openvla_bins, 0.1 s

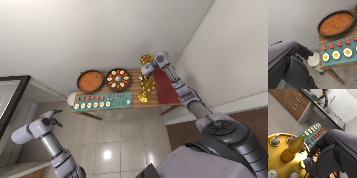R 94 -89 744, -3 44 90, -94 29 -17, 5, tips 15 32 124, 21 59 126, 5 44 63, -12 43 56, -28 40 51. L -538 216 651, 6 46 89, 47 77 -43, 96, tips 15 12 123, 26 -105 124, 5 -106 125, -16 -106 122, -40 -102 103. Base. Camera 1744, 0 -43 -90

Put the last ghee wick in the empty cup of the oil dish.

128 129 131 128 128 128 0 128 128 128 128 128 128 128 128 128 128 128 128 128 128 128 128 128 128 128 128 128 255 128 128 128 128 128 128 128 128 128 128 128 128 128 128 128 128 128 128
